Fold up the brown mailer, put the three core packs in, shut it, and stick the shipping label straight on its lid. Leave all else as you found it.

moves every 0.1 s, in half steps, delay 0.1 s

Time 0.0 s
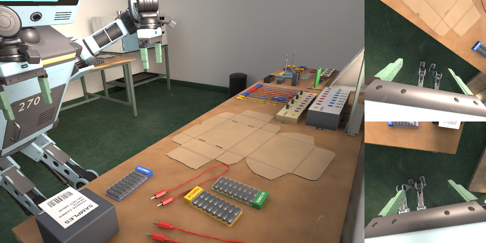C524 R396552405501600501470501405110e332479364 L469544489499600501470500405110e442504559

hold
B501501500
B502503498
B504506496
B506509494
B508512493
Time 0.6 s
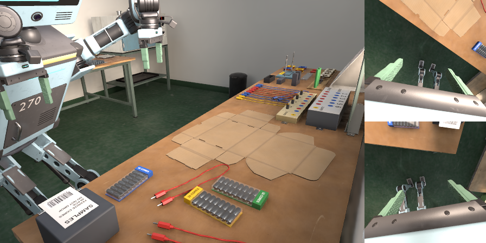C524 R397552405501600501470501405110e333479365 L470544489499600501470500405110e444504559

B509515492
B511518490
B513521488
B515523486
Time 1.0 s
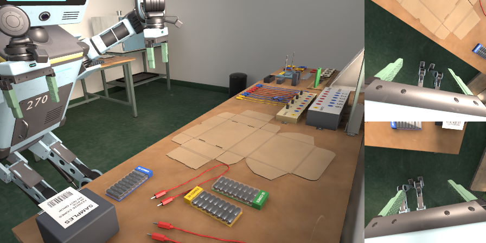C524 R400552408501600501467501406110e335479370 L475544490499600501467500406110e451504561

B517525485
B519527483
B520530482
B521532481
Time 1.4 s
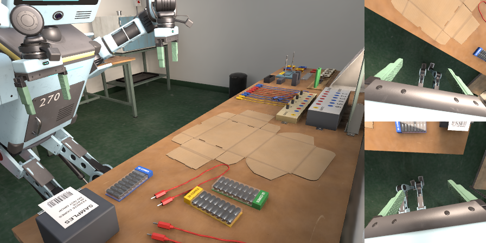C524 R407552413501600501463501407110e340479378 L486544491499600501463500407110e464504563

B522533481
B523535480
B524536478
B524537477
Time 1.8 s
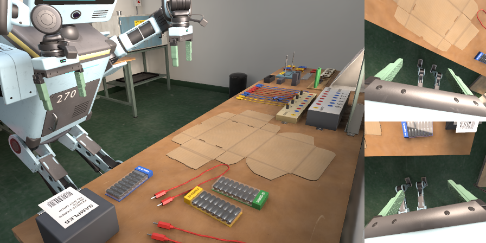C524 R416552419501600501458501409110e347479388 L499544493499600501458500409110e482504566

B525538477
B526539477
B526539477
B526539477
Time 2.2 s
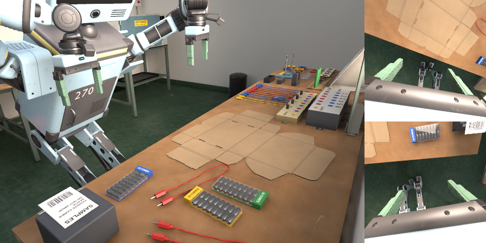C524 R426552426501600501451501413110e355479399 L514544493500600501451500413110e502504568

B526539477
B526539476
B526539477
B526538478
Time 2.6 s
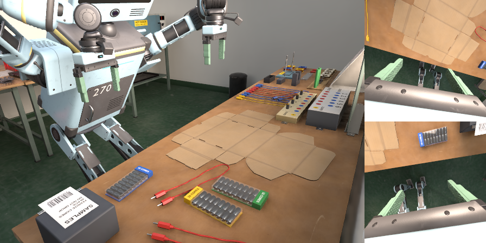C524 R438552432501600501445501416110e365479410 L530544493500600501445500416110e524504568

B525537478
B524536478
B522534479
B521533481
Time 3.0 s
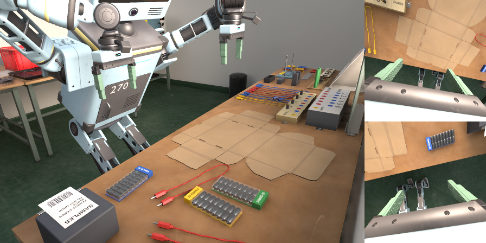C524 R449552436501600500440501420110e375479420 L546544491500600501440500420110e544504566

B520531482
B520529483
B518527484
B516525485
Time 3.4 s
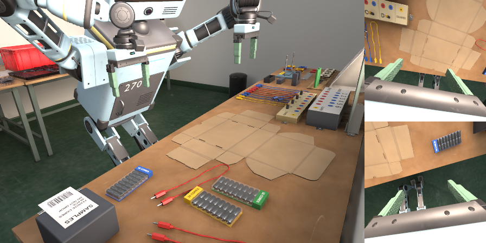C524 R459552440501600500436501424110e384479427 L558544489500600501436500424110e561504564

B514522486
B513519488
B511517490
B509514492
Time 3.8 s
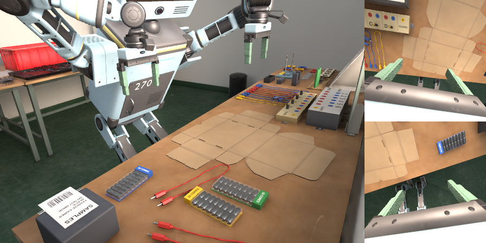C524 R466552442501600500432501426110e390479433 L567544487500600501432500426110e573504562

B507511494
B506508495
B504505497
hold
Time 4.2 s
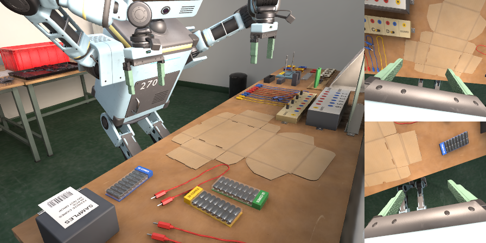C524 R470552443501600500431501428110e394479435 L572544486500600501431500428110e579504561

hold
hold
hold
R500500497
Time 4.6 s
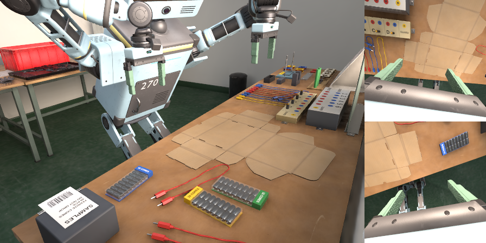C524 R470552443501600500431501428110e394479435 L572544486500600501431500428110e579504561

R497498492499504499500
R492494488500506497500
R489492482500508497500
R486492477500510494500e472510504
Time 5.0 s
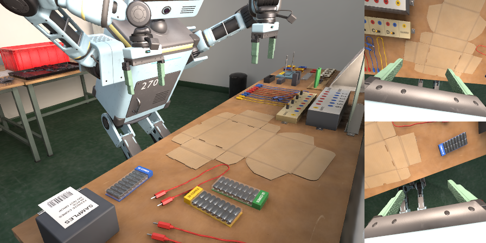C524 R469552441502600500429501429110e393480435 L572544486500600501431500428110e579504561

R483490474500512494500e465510509
R479488470500512494500e461514508
R474490466500514492500e458520505
R471490463501516490500e451526504
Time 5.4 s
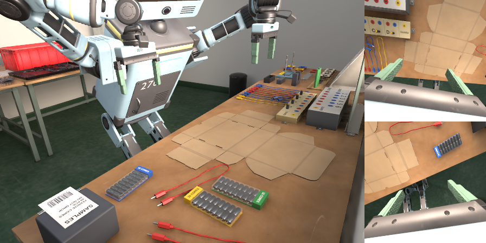C524 R465550436506600500424504436110e386483436 L572544486500600501431500428110e579504561

R470492465501518490500e451532504
R468494463502518491500e451536504
R467498462504518490500e452542503
R467502465505518488500e450548501
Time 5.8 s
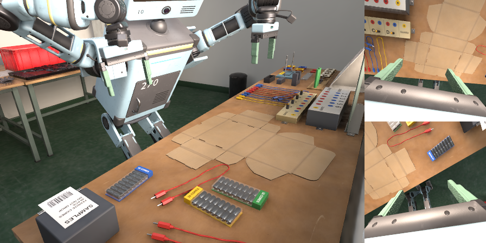C524 R459548428514599500417511446110e375490437 L572544486500600501431500428110e579504561

R467506468508516488500e453554498
R469510469508514488500
R474516472509514490500
R479520476512512489500
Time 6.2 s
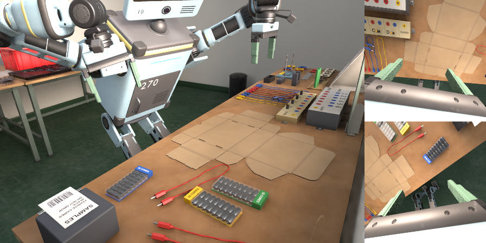C524 R452549420523597503412522457110e364502437 L572544486500600501431500428110e579504561

R486524479512508489500e477574484
R493530483511504491500e488576478
R502532489511502491500e497574476
R510532492512500492500e504570474
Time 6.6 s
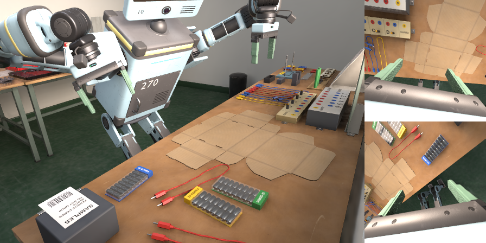C524 R448554415531595510412533466110e359517433 L572544486500600501431500428110e579504561

R520532496511498494500e515572468
R527532500510494495500e528564463
R534532504510490498500e533558463
R540528506507488501500e540552461
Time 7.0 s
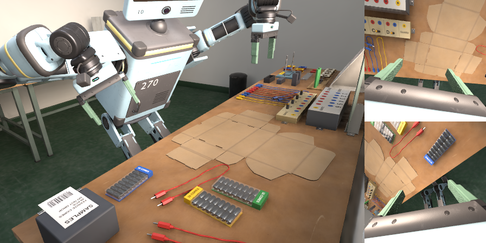C524 R452561414536592518414540467110e362532427 L572544486500600501431500428110e579504561

R544524510504486501500e549542461 Le499496501
R549520512501484501500e553530462
R549516514499484504500e558522463
R549512514496484507500e562514464
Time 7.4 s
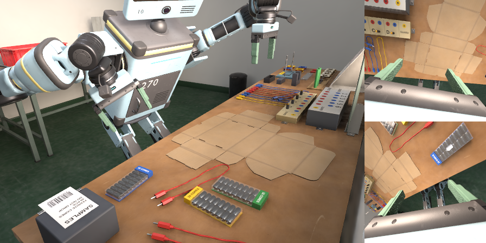C524 R461566416533591526418541460110e372541419 L572544486500600501431500428110e579504561

R548510516495484509500e565504467
R546506515492482509500e565498470
R542504513491482510500e561488474
R537500512489484509500e560484478
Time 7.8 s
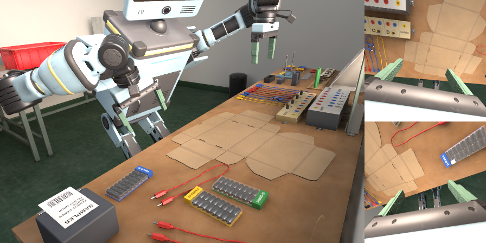C524 R472568419524594526421534449110e386543412 L572544486500600501431500428110e579503561

R534498509486486509500e556476483
R532498510485488511500e553472486
R529494507485490511500e550468489
R523494504485490511500e543474491
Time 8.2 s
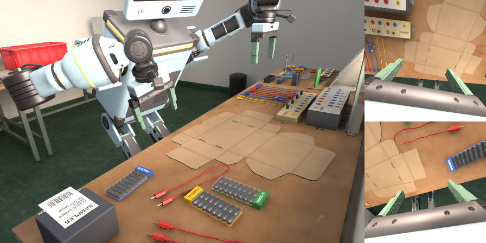C524 R479568422514597519425523438110e399538408 L572543486500600501431500428110e579503561

R520494502486492509500e538474494
R518492500486492509500e534470495
R514492499488494508500e530474500
R511494499488496508500e527478500
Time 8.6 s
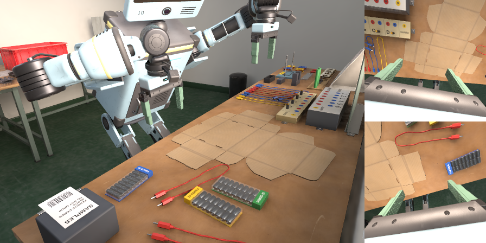C524 R484567423506599509428510431110e407531406 L572543486500600501431500428110e579504561

R508496500489496506500e521482500
R507494498492496503500
R504496498495498503500
Re504488501
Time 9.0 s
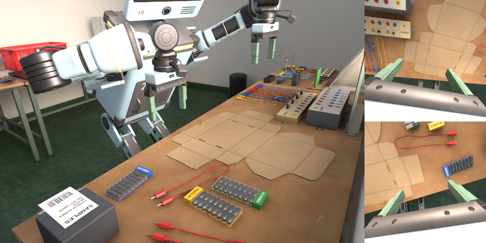C524 R486566422501600501430502428110e412528406 L572544486500600501431500428110e579504561

R501500501
hold
R500502500
hold
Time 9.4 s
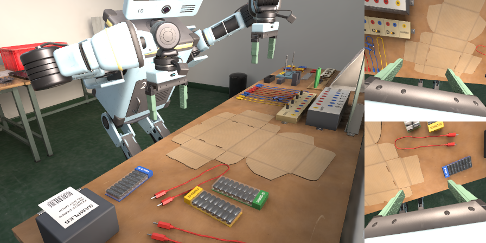C524 R486566422500600500430500428110e413526406 L572544486500600501431500428110e579503561

R500500500500500500483 L500500500500500500484
R500508500 L505516515
R500520500500500500467 L512540538500500500464
R500528500 L518560554
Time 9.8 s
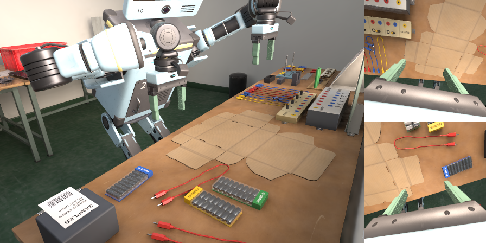C524 R486567422500600500430500428088e413526406 L573546488500600501431500428089e580504562

R500528500499498501474 L522568560500500500473
R500532500 L522568563
R500536500500500500469 L522570563500500500475
R500538500 L522570563
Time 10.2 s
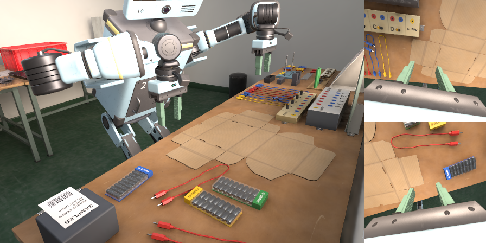C524 R486573422499600500431500428054e413529406 L577559499500600501431500428055e585512575

R500538500499500499476 L522570563500500500475
R500534500 L520570564
R500530500500500500483 L520568564500500500479
R500526500 L520564558
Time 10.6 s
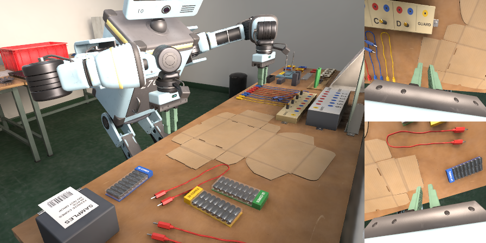C524 R486581422500600499431500428009e412533406 L582576515500600500431500428009e587521590

R500526500 L518558551500500500500e493528553
R500520500 L512538535e493516534
Re497494500 Le497506516
hold
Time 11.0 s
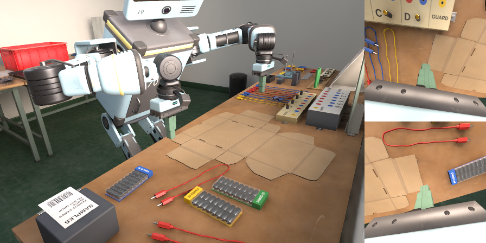C524 R487586422500600500431500428000e412536405 L585586524500600500431500428000e586527601

hold
R510534492 L505536491500500500500
R520566483 L511570485
R520586481 L512590484e509524478
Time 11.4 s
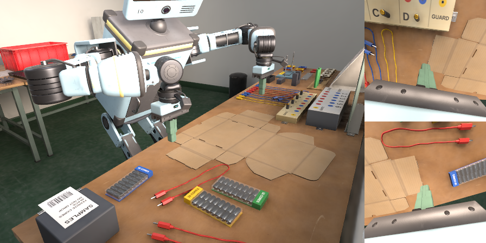C524 R488591421500600500431500428000e412535405 L585591523500600500431500428000e586528601

R515584486 L508586485e506520478
R505566494 L504568493
R501546499 L501548499
R500530500 L500532500
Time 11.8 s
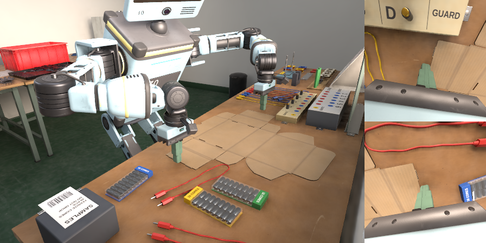C524 R490606419500600500431500428000e416543405 L587607521500600500431500428000e588534596

R500520500 L500522500
R501514499 L501512499
hold
hold
